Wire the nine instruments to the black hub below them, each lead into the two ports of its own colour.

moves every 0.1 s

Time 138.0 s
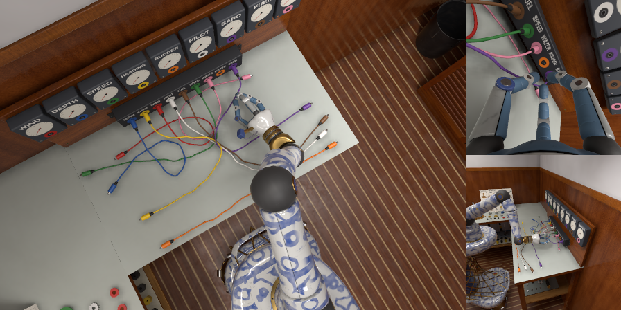C580 R502770341439522576560450563015t500484647i514508647m486508646e519684265

R484497461492484493500e494479485
R484497460492484492500
R483498460492483492500
R483498459493483492500
R482498458493483492500
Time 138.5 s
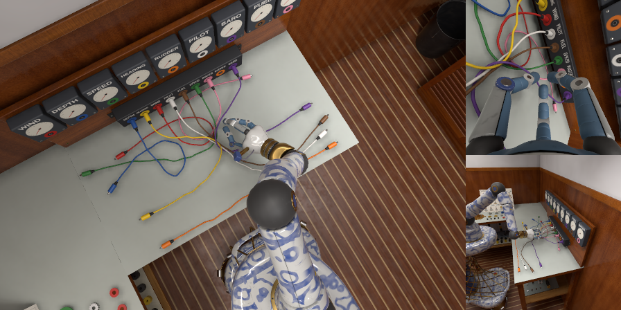C580 R493769320425540553533453582015t500484647i514508647m486508646e516673257

R482497458494482492500
R481498457495482492500e492484482
R481498457496482492500e491486482
R480498456497481493500e492486482
R481498454498481494500e494487482
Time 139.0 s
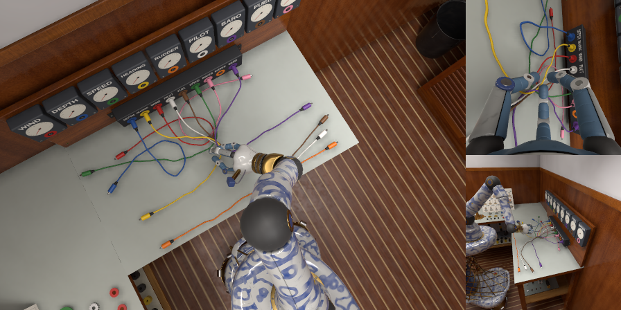C580 R483768297419553525500457590015t500484647i514508647m486508646e513665247

R480498453498481495500e494488481
R479499453499480495500e494490482
R479501453499480496500e493492484
R479502453499480497500e492494487
R480505453499480498500e490497489
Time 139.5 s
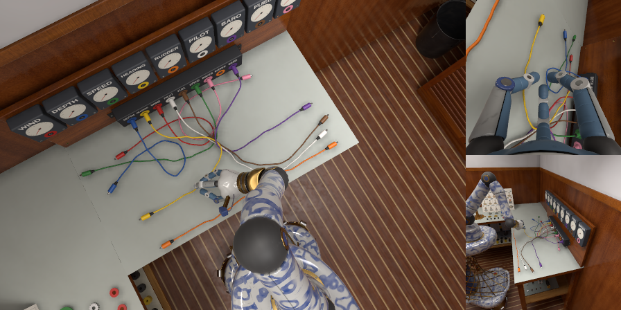C580 R472769272419559497467459585015t500484647i514508647m486508646e509660238

R480509454499480499500
R480513455500481500500
R480517456500481501500
R481520457499481501500
R483520461499482501500
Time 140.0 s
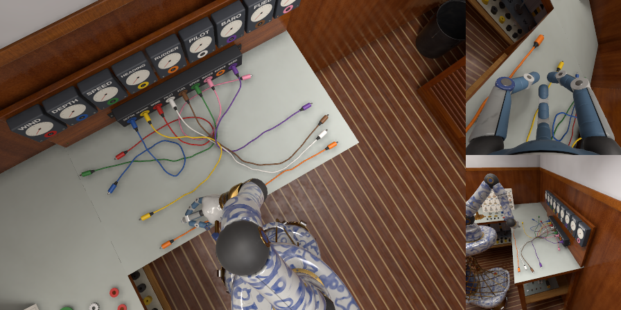C580 R462777248425559470441459569015t500484647i514508647m486508646e502664237

R486517467499485501500
R490513476499489501500
R494508485499493501500
R497504493
R499501497500499500500
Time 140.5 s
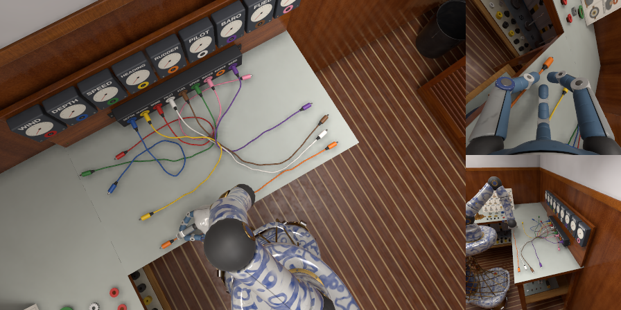C580 R458782238429557459432459561015t500484647i514508647m486508646e496669238

hold
hold
R494502497e493502496
R487506493
R483510491
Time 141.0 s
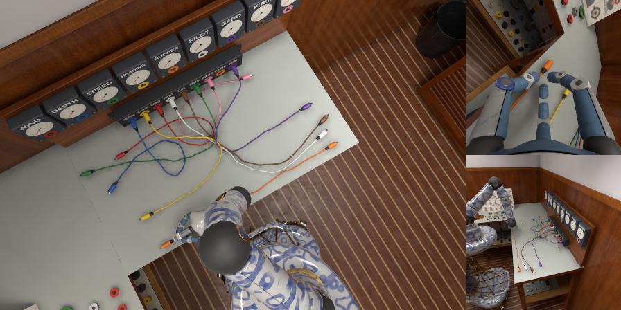C580 R455784236429557459432459560015t500484647i514508647m486508646e493670237

R485512492
R491511495
R496508498
hold
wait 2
Rt500504501i496497500m504497500
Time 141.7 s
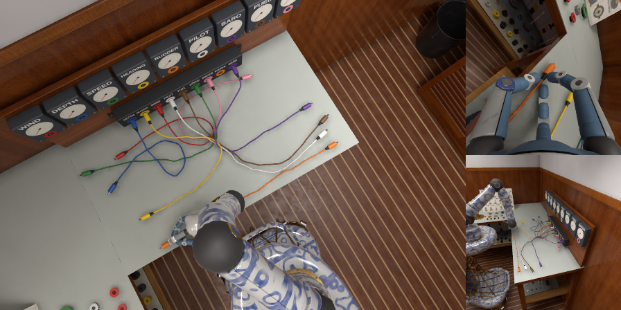C580 R451787234429557459432459561014t500486646i514508647m487508646e490673237

hold
Rt500504500i495497500
Rt500505500i495497500m504497500
Rt500505500i495497500m504497500
Rt500505500i495497500m504497500
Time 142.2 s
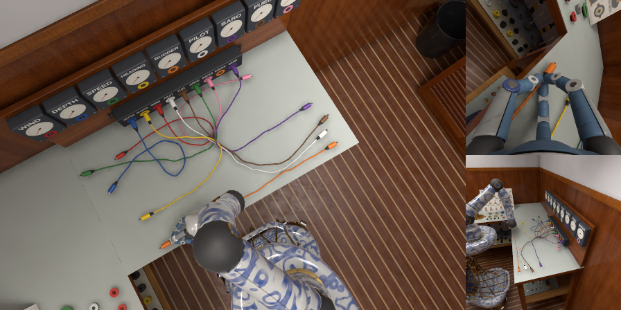C580 R451788235429557459432459561003t500491647i507504647m491506647e490673237

R500500500t500507499i495497499m505496499
Rt500508499i494496499m506496499
Rt500507498i495497498m503497498
Rt500518489i479487485m521486485
Rt500533475i463478463m538476464
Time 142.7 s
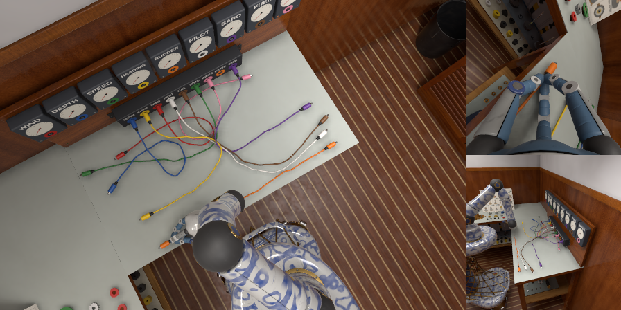C580 R452788235429557459432459561000t500494649i504504648m492506648e490673237

Rt500537469i459475453m542474454
R500498500t500533474i462476460m538476461
R500495500t500529479i466478467m534479468
R500490500t500524485i472482477m528483478
R500485500t500520488i477485482m523486483
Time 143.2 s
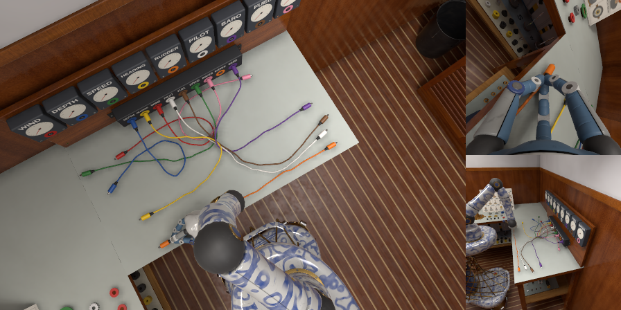C580 R451786235429557459432459561000t500495648i504504648m494505648e491672236

R500486500t500516491i482487487m518488488
R501492500t500512494i487490492m513491492
Rt500509495i490492494m510493494
Rt500510495i489492493m511493493
Rt500511494i488491492m512492492
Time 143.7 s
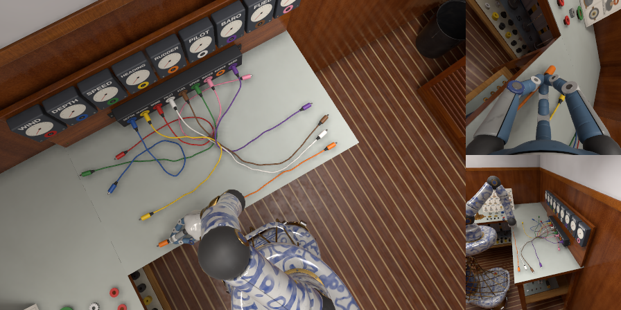C580 R452782235429557459432459561000t500494648i504504648m493505648e493668234

Rt500512494i487491492m514492492
R499498502500501500500t500513493i486490491m515491491
R499494507500502501500t500514493i485489490m516490490
R500488517499505503500t500515492i484489489m517490489
R500481528498508504500t500514493i485490490m515491490
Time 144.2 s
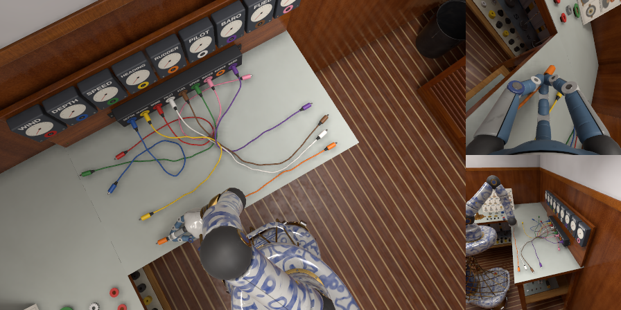C580 R451779238427556461435458563000t500494648i504504648m493505648e495667235

R499476537497511505500t500512493i487491491m514491491
R498471542497512506500t500511494i488491492m513492492e514493505
R498469545497513507500i489492493m512492493
R498469546498513507500i488492492
R499468547499514507500t500512494i487491492m513492492
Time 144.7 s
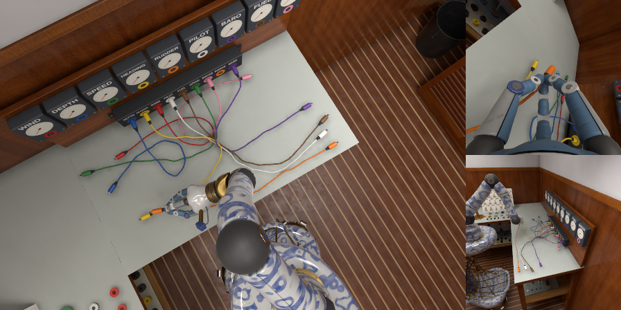C580 R450765260415546475454456577000t500494648i504504648m493504648e503663238

R499469546499514507500t500511495i489492493m511493493
R498469546499514507500t500512494i488491492m513492492
R498469545499514506500t500513493i486491491m514491491
R503471544500514506500t500514493i485490490m515491490
R509476543500514505500t500515492i484489489m516490489e508497501
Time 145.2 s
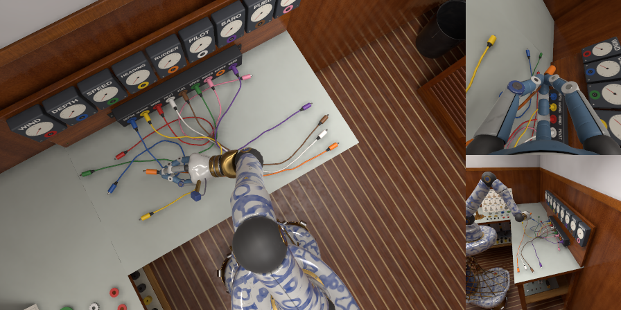C580 R450748285407536497479454586000t500494648i504504648m493505648e510659238

R518484541500514504500t500516491i483488488m518489488e507500504
R528493538501515504500t500514492i484489489m516490489e509502508
R537499536501515503500t500513493i486490490m515491491e511503512
R542502536501515502500t500510495i490492494m510493494e511504513
R543504535500515501500t500509495i491493494e511505513
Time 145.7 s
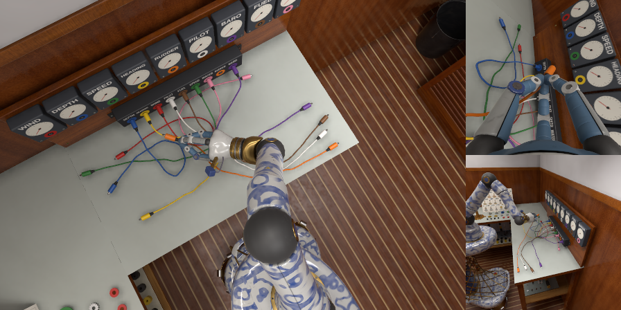C580 R465745305407531521504452588000t500494648i504504648m493505648e514660243

R544505534500515501500e511506513
R541508534500515500500e509507513
R538512535500516499500m510494494e506509514
R532519535499516498500t500510495i490492494
R526527534499516497500t500512495i488492493m512493493
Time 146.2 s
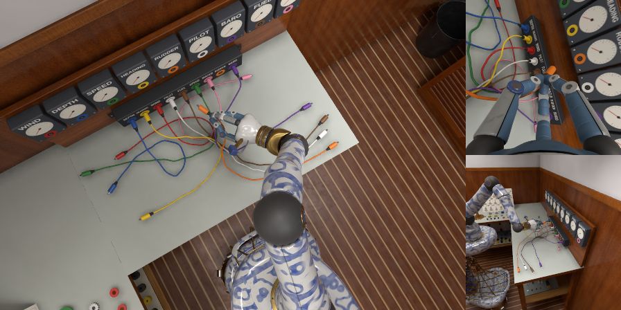C580 R486750324416532545527453584000t500494648i504504648m493504648e519665250

R522534534498516497500t500513494i487491492m513492492
R519538535498516497500t500514493i486490491m515491491
R516538535497516496500t500515492i484489489m516490489
R513535533497516495500t500516491i483488488m518489488e488524513
R507528530497516496500
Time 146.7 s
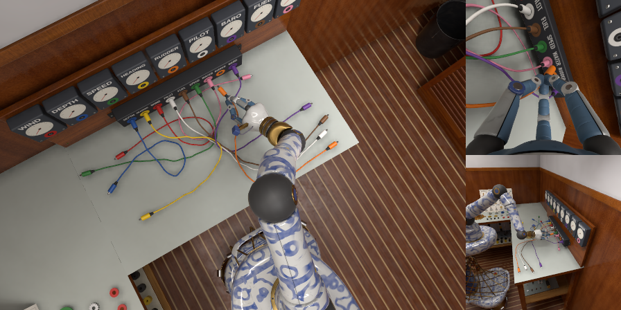C580 R496769343433539564546454576000t500495649i504504648m493505648e516678260

R501521526497515496500
R497513520497512497500
R495506513497508498500
R495502507498505499500
Rt500514493i485489490m516490490
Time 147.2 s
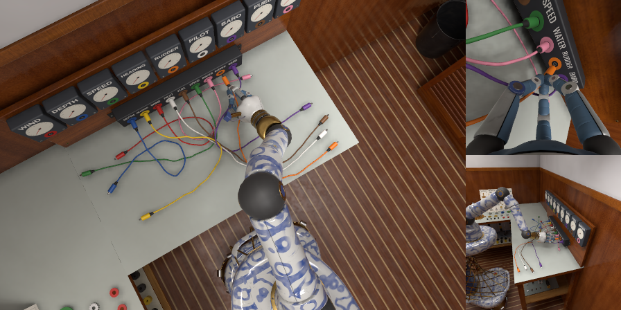C580 R496775352447544572557456569000t500495648i504504648m493505648e512682261

Rt500510495i489492493m511492493
Rt500509495i491493494m510493494
hold
hold
hold
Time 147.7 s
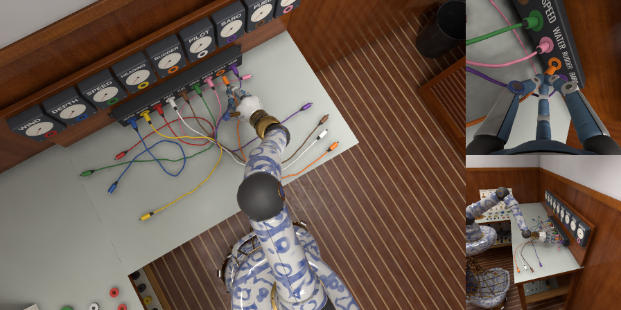C580 R496775352448545573558456569000t500494649i504504648m493505648e512682261

hold
hold
hold
hold
hold
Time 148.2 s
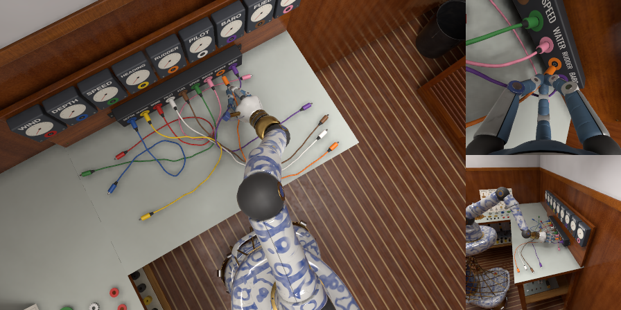C580 R496775352448545573558456569000t500494649i504504648m493505648e512682261

R499500501501499500500
R499501502
R499501503500498500500
R499500503
R499500503
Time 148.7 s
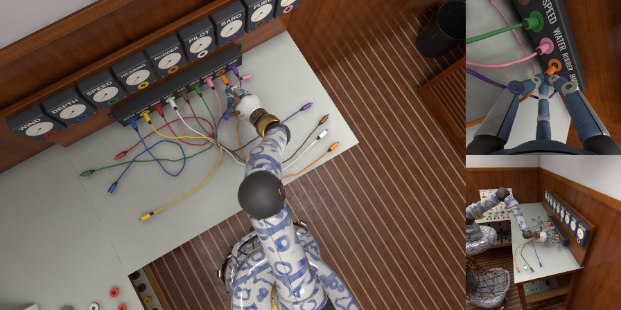C580 R496776353446544572556455570000t500494649i504504648m493505648e512683262

R499500503501500500500
R499500503
R498500503
R498500503
R498500503
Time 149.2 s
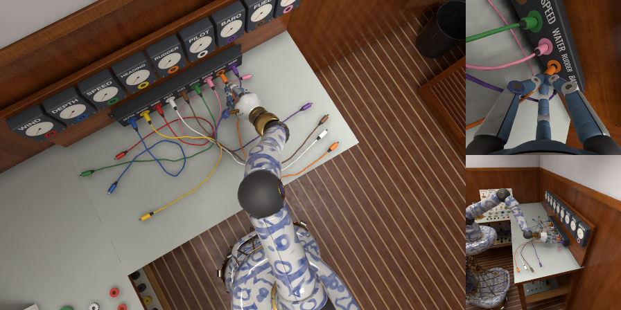C580 R495776355446544572556455569000t500494649i504504648m493505648e512684262

Rt500511494i489492493m512493493
R499500502t500512494i488491492m513492492
Rt500513493i486491491m514491491
Rt500514493i485490490m516490490
R498500501501500501500t500519489i479486484m522487485
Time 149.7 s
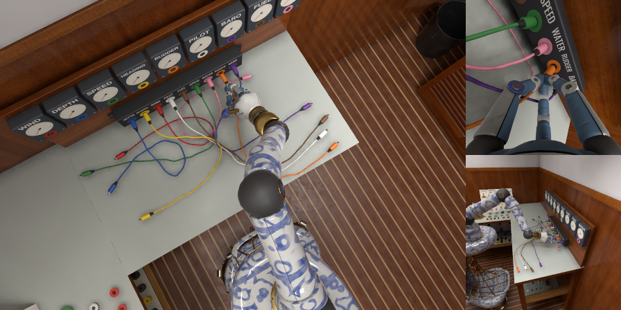C580 R495776355446544572556455569000t500494648i504504648m493504648e512684262

R498501501506502503500t500531478i466479466m535479467
R497502501511504506500t500542463i456473443m545474444
R497503502515505508500t500542461i456473439m545473441e490522506
R497503503516506508500
R496503503516506508500
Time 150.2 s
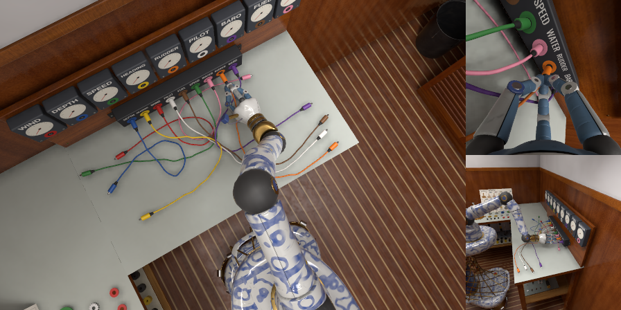C580 R495776355448525582565449556000t500495648i503504648m494504648e509691264

R495503504515506508500i456473440
R495502506511504506500
R494501508
R493499510
R492499511
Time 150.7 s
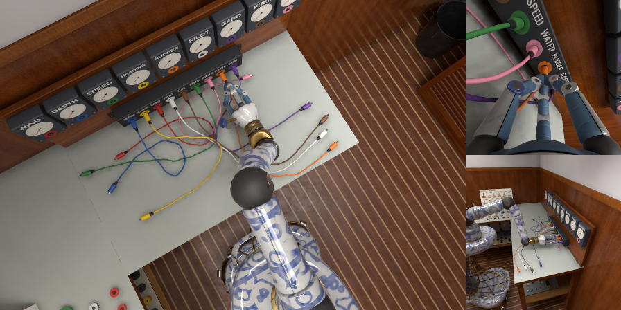C580 R494777356452509587572447545000t500495647i503504648m494504648e508699267

R494500509
hold
hold
R496499505
R497499502
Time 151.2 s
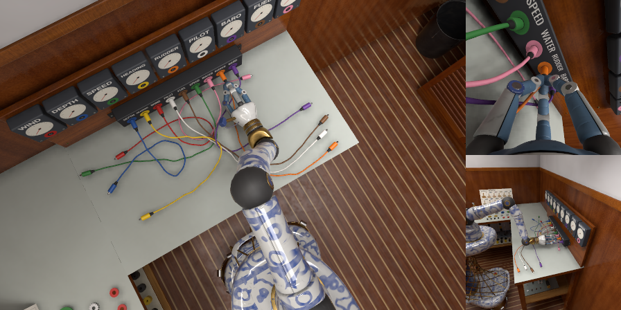C580 R494777357452509587572447545000t500495647i503504648m494504648e508699267

R499499500
R500499498t500541463i457473442m544474443
R500500498t500528476i466479461m535480462
R500500498t500500493i493494488m508495489
Rt500479499i519509499m484509499
